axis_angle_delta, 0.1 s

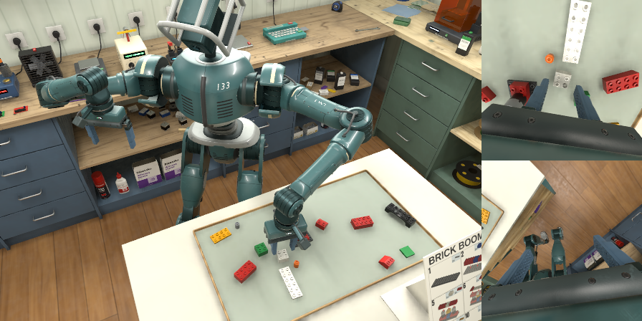R 345 -234 286, 0 0 -100, 0 -100 0, 110. L 479 308 60, 0 0 -100, 42 -91 0, 47. Base. Camera 1065 306 958, -71 -15 -68, -18 98 -2

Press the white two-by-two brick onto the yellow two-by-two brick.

right position: 0.0 0.0 0.0
left position: 0.0 0.0 -0.1; rotation: -0.29 -0.86 0.41 0.1
base: 0.0 0.0 0.0
